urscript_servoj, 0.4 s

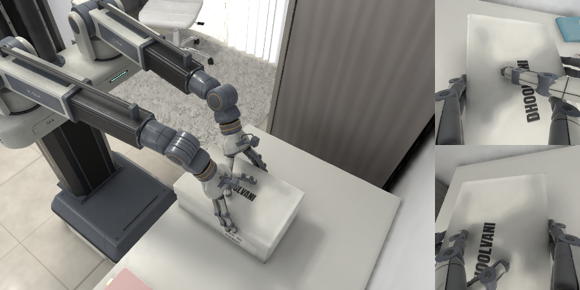R joints -7 87 181 13 -51 87, 780 -32 124, 55 25 -80, 15 -97 -20, 126, tips 0 -75 146, 12 73 147, -12 73 147. L joints -6 86 150 14 -52 85, 746 43 123, 53 -26 -80, -16 -97 20, 126, tips 0 75 145, 12 -72 147, -12 -72 147. Torso joints 665. Camera 1001 -446 891, -39 54 -75, 81 59 0
servoj([-0.1270, 1.5116, 0.181, 0.2345, -0.8971, 1.5231]) # right
rq_move(0) # right
set_thumb([0.000, -0.075, 0.146]) # right
set_index([0.012, 0.073, 0.147]) # right
set_middle([-0.012, 0.073, 0.147]) # right
servoj([-0.1123, 1.5092, 0.150, 0.2511, -0.9162, 1.4863]) # left
rq_move(0) # left
set_thumb([0.000, 0.075, 0.145]) # left
set_index([0.012, -0.072, 0.147]) # left
set_middle([-0.012, -0.072, 0.147]) # left
set_torso([0.665])

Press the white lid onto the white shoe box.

servoj([-0.0801, 1.5382, 0.175, 0.2945, -0.9423, 1.4682]) # right
rq_move(19) # right
set_index([0.012, 0.060, 0.151]) # right
set_middle([-0.012, 0.058, 0.151]) # right
servoj([-0.0608, 1.5367, 0.144, 0.3204, -0.9658, 1.4172]) # left
rq_move(25) # left
set_thumb([0.000, 0.075, 0.146]) # left
set_index([0.012, -0.056, 0.152]) # left
set_middle([-0.012, -0.058, 0.152]) # left
